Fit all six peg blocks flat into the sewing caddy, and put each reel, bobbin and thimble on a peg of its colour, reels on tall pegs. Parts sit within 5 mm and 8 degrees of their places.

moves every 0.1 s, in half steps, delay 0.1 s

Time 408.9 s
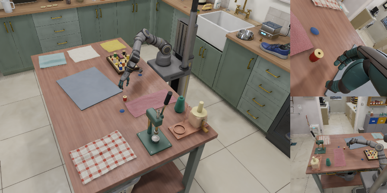C540 R474750568498600500433499426035t513515604i520563605m505564605e506696667

R506520420498474496500
R505528444499486498500
R503528471
R499518492
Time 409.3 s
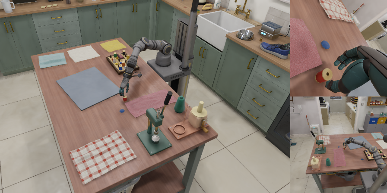C540 R476754554501600500445501416035t513515604i520563605m505564605e506708655

hold
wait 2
R501498502
R501500502
R501504502
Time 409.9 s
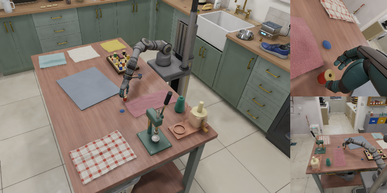C540 R476756554500600500445500416035t513515604i520563605m505564605e507710654

R501510502
R501518502500498500500
R501522502
R499522503
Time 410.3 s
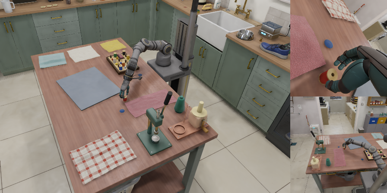C540 R476758554500600500446500416035t513515604i520563605m505564605e506710654

R498516501
hold
hold
hold
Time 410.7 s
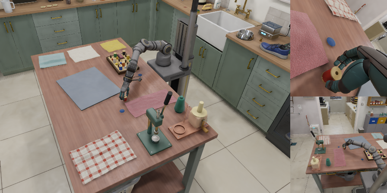C540 R476761554500600500446500416035t513515604i520563605m505564605e506711654

hold
hold
R499498503
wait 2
R501500502t500506500i500496500m500495500
R501502502
Ri500496500
Rt500504500i500496500m500495500
Rt501500500i500501500m501500500
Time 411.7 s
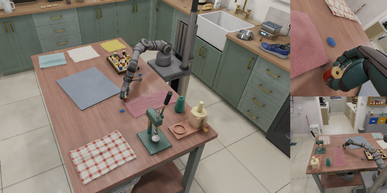C540 R476761554500600500446500416026t513521604i520559605m505559605e506711654

Rt500504499i500499500m500498499
Rt500507499i500498500m500497499
Rt500504499i500498500m500498500
Rm500498500
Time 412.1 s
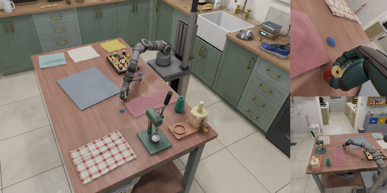C540 R476761554500600500446500416022t513523604i520558605m505558605e506711654

Rt500504499i500498499m500497499
Rt500505499i499497499
Rt500506499m500496499
R499486503
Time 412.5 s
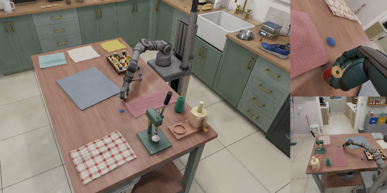C540 R476761554500600500446500416022t513523604i520558605m505558605e506711654

R499468503
R500442504
R502422510
R503412538500498500500e496460536
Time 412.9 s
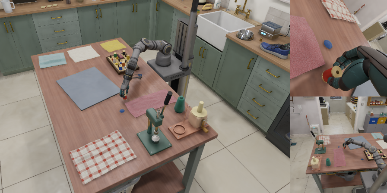C540 R476755554500600500446500416022t513523604i520558605m505557605e506709654

R505418569500496500500
R505444602500494500500
R507470621500494500500t501507499i500497500
R509492631502494499500t501508498i500496500m500496499e490444632
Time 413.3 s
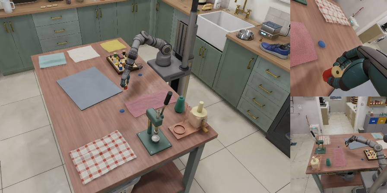C540 R477742567500600500448500415022t513523604i520558605m505557605e504700665

R509498632502494499500t501509497i500496499m500495498e500454632
R511500632502494499500e512464627
R511500630502494499500t500510498i499495499m500494498e520474626
R509500631502494499500e525486624
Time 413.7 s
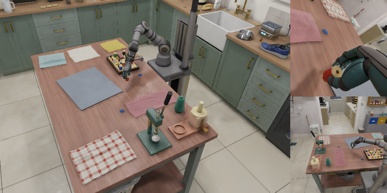C540 R478741591499600500451499413021t513524604i520557605m505557605e504690689

R509500631501494497500e530498624
R509500632501494497500e534510624
R509500632e536524624
R509500631500494500500
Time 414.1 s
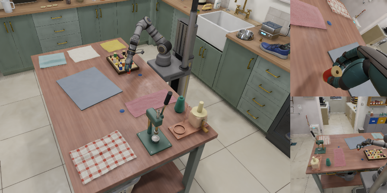C540 R480741615499600500454500411020t513524605i520557605m505557605e509689712

R509498631500494500500
R509498631502494499500
R509498631501494497500
R508500629501494497500
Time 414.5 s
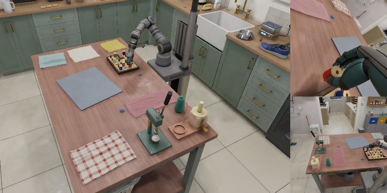C540 R481741639499600500457499410020t513524605i520557605m505557605e518697734

R507500627
R509506615502496499500
R508514598e560568551
R505524565e542552533
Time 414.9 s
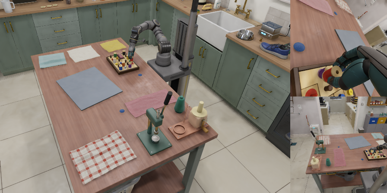C540 R483741661499600500460500408020t513524605i520557605m505557605e531709750

R499528535e525530518
R498520512t500508498m500495499
Rt500507498i500497499m500496499
hold
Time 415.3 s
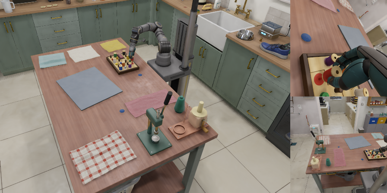C540 R484746668500600500460500408021t513524605i520557605m505557605e536716754

hold
hold
hold
R497502497
hold
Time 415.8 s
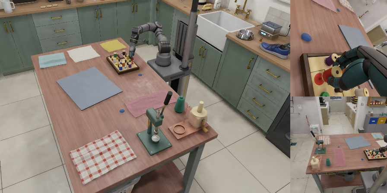C540 R484746668500600500460500408021t513523604i520557605m505557605e536716754

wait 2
R500500500
R502502499501500502500
R502506499
R500508500
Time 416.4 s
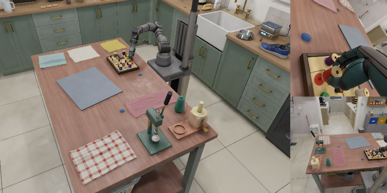C540 R483746667499600500460500408021t513523604i520557605m505557605e536716754

R500510500
R500510500
R499510498
R497510499
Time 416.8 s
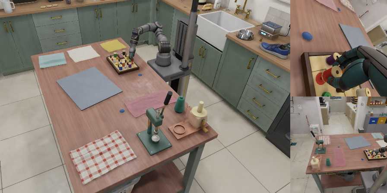C540 R484748667499600501460500408021t513523604i520557605m505557605e537716754

R497512499
R498512501501498502500
R500512500
R499512498
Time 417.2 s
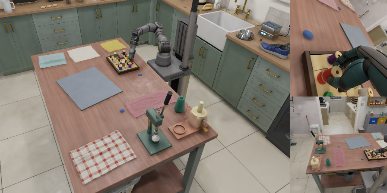C540 R484750667499600501461500408021t513523604i520557605m505557605e537717754

R499512498
R497512499
R498510501
R498512501
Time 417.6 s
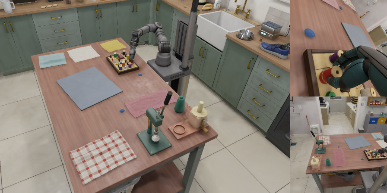C540 R484752667498600501461500408021t513523604i520557605m505557605e537717755

R500510500
R499508498
hold
hold
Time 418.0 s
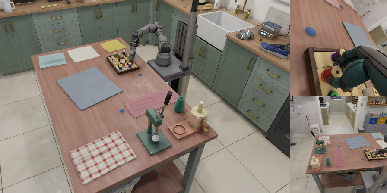C540 R484754667498600501461500408021t513523604i520557605m505557605e538718755

Rt500508498m500495499
Rt500510497i499496499
Rt500508498i499497500m500496499
R500500500t500502500i500499500m500499500
R500498500t500499500i500501500m500501500
Rt500498500i500501500m500502500
R497498499t500498500i500502500m500502500
R497498499t500498500i500503500m500503500
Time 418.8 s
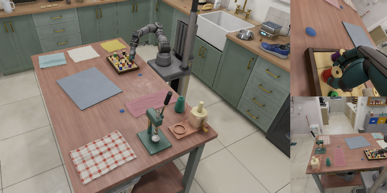C540 R484754667498600501461500408024t513522604i520558605m505558605e538718755

R497496499t500494500i500506500m500505500
R500490500t500488500i500511500m500510500
R500478500t500484500i500515500m500515500
R504458509t500487500
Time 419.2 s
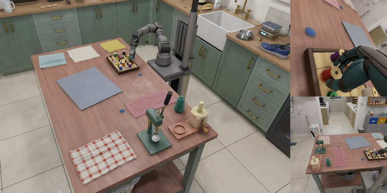C540 R484753667498600501461500408035t513516605i520564605m505564605e538718755

R508438520
R516420539t500496500
R523410551e526508506
R526404558
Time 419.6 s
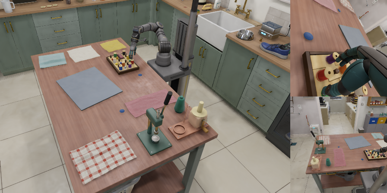C540 R485743671498600501461500408059t513503605i520575605m505576605e540717755

R527406560
R526416557
R523428549
R516452539
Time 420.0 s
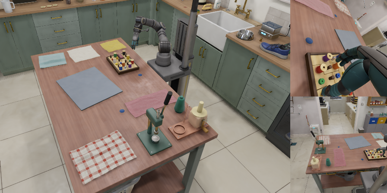C540 R490726682498600501461500408060t513502605i520576605m505576605e545718756

R511472528
hold
hold
R498500501
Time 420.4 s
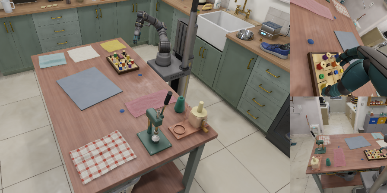C540 R493719688498600501461500408060t513502605i520576605m505576605e548717756

hold
hold
hold
hold
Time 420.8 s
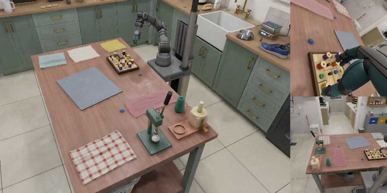C540 R493719688498600501461500408060t513502605i520576605m505576605e548717756

hold
hold
hold
hold
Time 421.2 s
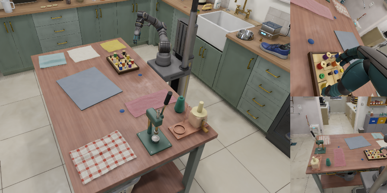C540 R493719688498600501461500408060t513502605i520576605m505576605e548717756

done
